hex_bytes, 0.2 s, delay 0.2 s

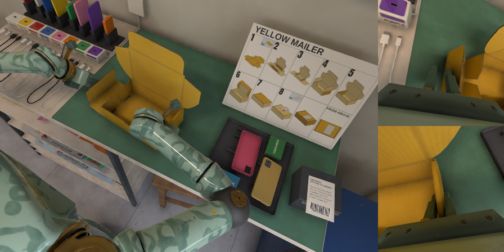R -12 722 446, 29 83 47, 86 -1 -51, 16. L -288 693 615, 44 81 39, 83 -20 -52, 20. Base. Camera 747, 6 84 54, 100 -7 0

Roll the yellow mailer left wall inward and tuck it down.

800800800800800800DAF84391A79E7C28137D5B0A800800800
